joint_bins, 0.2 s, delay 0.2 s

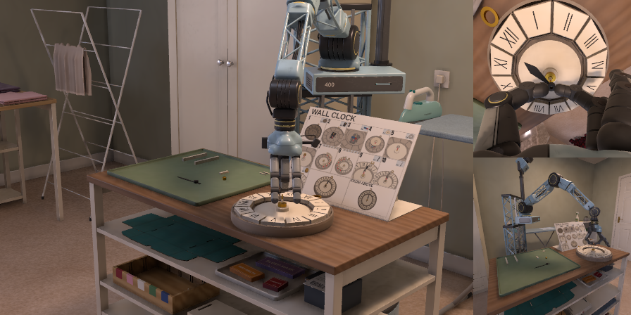R joints 26 58 5 76 -6 43 -15, 813 -316 96, 4 -1 -100, 100 -8 4, 8, tips 0 -18 158, 30 110 168, 0 14 160, -30 110 168. Torso joints 620. Base. Camera 2711 -592 708, -96 7 -26, 7 100 0

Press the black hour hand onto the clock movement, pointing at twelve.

129 128 128 128 128 128 126 0 128 128 128 128 128 128 128 128 128 128 128 128 128 128 128 128
